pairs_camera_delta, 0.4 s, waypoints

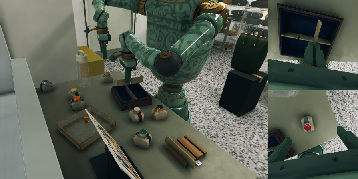R -185 -215 1109, -3 87 50, -27 -49 83, 110. L -34 -50 965, -3 88 48, -35 -46 81, 3. Base. Camera 539, 3 -87 -49

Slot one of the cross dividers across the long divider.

R: position x=+1 y=+0 z=+0 | L: position x=-5 y=+13 z=+14 rotation rx=+0.4 ry=-0.6 rz=+0.0 grip=-3 | base forward=+0 left=+0 turn_left=+0.0
